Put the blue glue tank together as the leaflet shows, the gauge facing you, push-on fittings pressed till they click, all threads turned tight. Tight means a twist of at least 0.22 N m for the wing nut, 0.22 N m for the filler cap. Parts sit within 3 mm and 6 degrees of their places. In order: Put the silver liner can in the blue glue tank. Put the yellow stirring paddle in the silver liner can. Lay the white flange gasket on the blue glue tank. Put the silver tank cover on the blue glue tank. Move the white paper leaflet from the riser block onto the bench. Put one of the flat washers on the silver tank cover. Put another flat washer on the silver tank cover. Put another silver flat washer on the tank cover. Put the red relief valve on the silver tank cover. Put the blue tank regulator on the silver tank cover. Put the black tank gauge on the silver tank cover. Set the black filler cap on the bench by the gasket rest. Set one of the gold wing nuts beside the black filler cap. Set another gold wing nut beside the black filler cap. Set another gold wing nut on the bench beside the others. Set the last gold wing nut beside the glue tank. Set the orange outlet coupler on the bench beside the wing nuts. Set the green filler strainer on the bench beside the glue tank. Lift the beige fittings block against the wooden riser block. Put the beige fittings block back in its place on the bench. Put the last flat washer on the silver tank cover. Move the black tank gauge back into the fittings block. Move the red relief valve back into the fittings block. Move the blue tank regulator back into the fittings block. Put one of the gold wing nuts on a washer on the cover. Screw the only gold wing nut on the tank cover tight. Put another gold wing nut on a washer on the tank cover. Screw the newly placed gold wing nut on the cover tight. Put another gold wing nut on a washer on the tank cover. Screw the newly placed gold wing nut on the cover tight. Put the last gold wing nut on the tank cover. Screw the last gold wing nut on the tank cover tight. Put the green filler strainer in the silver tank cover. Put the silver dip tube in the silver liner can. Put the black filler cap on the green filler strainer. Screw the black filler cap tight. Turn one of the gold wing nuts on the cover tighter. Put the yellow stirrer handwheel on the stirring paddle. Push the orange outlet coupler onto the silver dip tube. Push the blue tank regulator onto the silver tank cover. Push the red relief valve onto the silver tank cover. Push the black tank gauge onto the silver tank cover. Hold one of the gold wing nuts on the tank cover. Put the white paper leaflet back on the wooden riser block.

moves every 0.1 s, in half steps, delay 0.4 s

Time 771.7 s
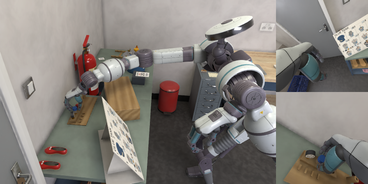C535 R399731543499600500401499511038t521529653i534587655m509587654e518668611 L564654395500600500595500532040t521473653i530412655m506412654e662685383

Rt500505500i500494500m500496500
Rt500500499i500494500m500496501
Ri499499499m500496500
Rt500500499m500495500
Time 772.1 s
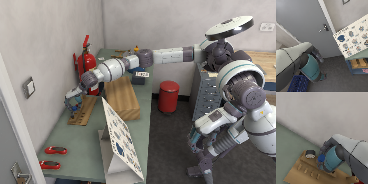C535 R399731543499600500401499511028t522534654i534582655m509583654e518669611 L564654395500600500595500532040t521473653i530412655m506412654e662685383

Rt500501500m500494500
Rt500505499i500495499m500498499
Rt501510498i500493499m500497498
Rt501508498i500495499m500499498
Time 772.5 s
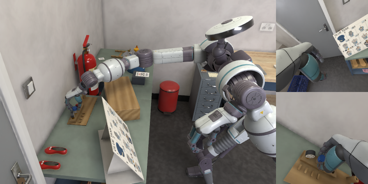C535 R399731543499600500401499511026t521533653i534579655m509579655e518668611 L564654395500600500595500532040t521473653i530412655m506412654e662685383

Rt501509498
Rt501510498i499495499m500497499
Rt501511498
Ri499494499
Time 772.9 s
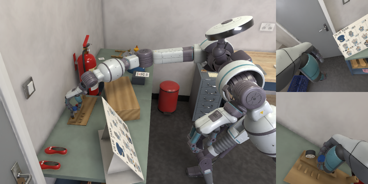C535 R399731543499600500401499511024t521533653i534577654m509578655e518669611 L564654395500600500595500532040t521473653i530412655m506412654e662685383

hold
R500496500i499493498m500495498
R500472500t501511497
R505442504500502500500e495468512
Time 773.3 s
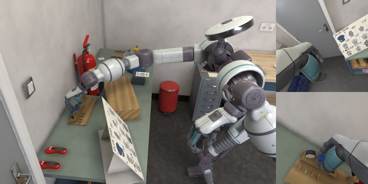C535 R399731543499600500401499511023t521535653i534578655m509578655e518669611 L564654395500600500595500532040t521473653i530412655m506412654e662685383

R520418516t501512497e497454540
R542414534502504499500t501513497i498492498m499495498e504454569
R561424553499504498500t502514497m499494498e513466598
R572438565499506498500e522474611
R576450577499506498500e529480614
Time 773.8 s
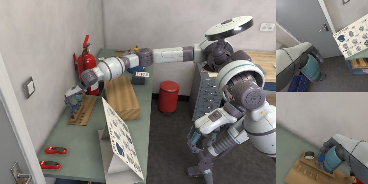C535 R399725543499600500401499511023t521535653i534578655m509578654e517666613 L564654395500600500595500532040t521473653i530412655m506412654e662685383

R578458580501506497500m500495498e532480608
R577462583501506497500e541484608
R577466586500506496500e544488601
R574468589500508496500e545484594
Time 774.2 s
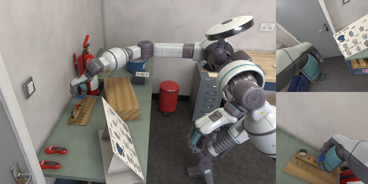C535 R410710552498600500401498514023t521535653i533578655m508578654e520658631 L564654395500600500595500532040t521473653i530412655m506412654e662685383

R572472590500510496500e547486590
R571472591501510497500e554488589
R568472595501510497500e560488588
R565472597501512497500e562486584
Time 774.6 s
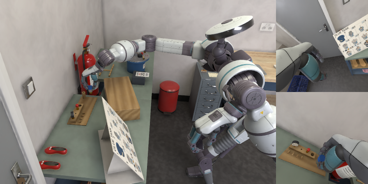C535 R426702569498600500402498518023t521535653i533578655m509578654e528655653 L564654395500600500595500532040t521473653i530412655m506412654e663685383

R564476600499512498500e565492581
R562476601501512497500e567492577
R560474602501514497500e569488572
R558476601501514497500e572486568
